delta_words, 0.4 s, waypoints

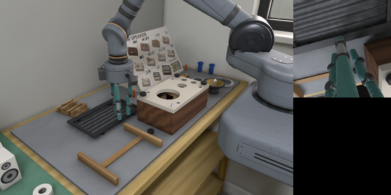R -95 459 753, 0 100 -2, 19 2 98, 37. Base. Camera 524, 0 47 89, 100 0 0

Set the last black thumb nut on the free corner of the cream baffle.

R right 80 up 46 near 42 tipaway 1 cw 20 close 4
